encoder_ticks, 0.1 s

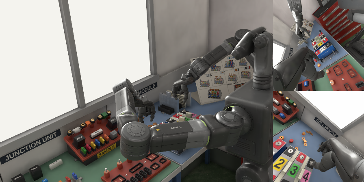R joints 121 31 -109 118 71 -72 92, 454 -66 1032, 0 2 -100, 100 1 0, 24, tips 15 20 124, 15 74 125, 6 44 74, -10 40 66, -22 40 59. L joints 105 65 -90 103 126 -75 -52, 408 232 1052, 0 0 -100, -1 100 0, 24, tips 15 -19 124, 15 -74 126, 6 -43 74, -10 -40 66, -22 -39 59. Torso joints 284. Base. Camera -412 1020 1724, 68 -61 -41, -69 -72 -8
3424,2402,806,3394,2861,1233,3090,24,15,20,124,15,74,125,6,44,74,-10,40,66,-22,40,59,3241,2784,1023,3225,3486,1190,1461,24,15,-19,124,15,-74,126,6,-43,74,-10,-40,66,-22,-39,59,284,0,0,2048

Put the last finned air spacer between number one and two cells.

3416,2460,784,3332,2864,1278,2976,24,15,20,124,15,73,125,6,44,74,-10,40,66,-22,40,59,3240,2784,1022,3224,3486,1190,1459,25,15,-18,125,15,-74,126,6,-43,73,-10,-40,66,-21,-39,59,284,0,0,2048
